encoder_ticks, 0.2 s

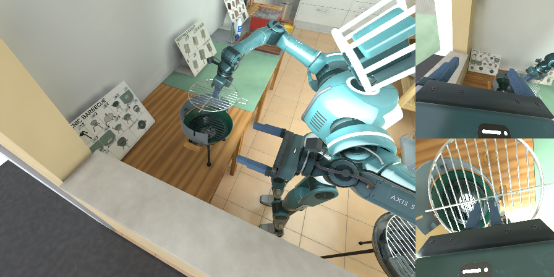R joints 110 25 -100 87 -87 87 77, 542 -110 327, 25 -8 -96, -29 -96 1, 19. L joints 57 126 -37 141 67 -8 -125, 395 320 530, 95 -30 -7, -30 -95 1, 110. Torso joints 500. Base. Camera 445 649 941, 11 -61 -78, -98 -18 0
3299,2334,914,3032,1058,3039,2924,19,2699,3477,1627,3649,2806,1954,626,110,500,0,0,2048

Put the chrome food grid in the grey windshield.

3292,2244,909,2975,1063,3028,2956,0,2703,3476,1621,3650,2803,1954,625,110,501,0,0,2048
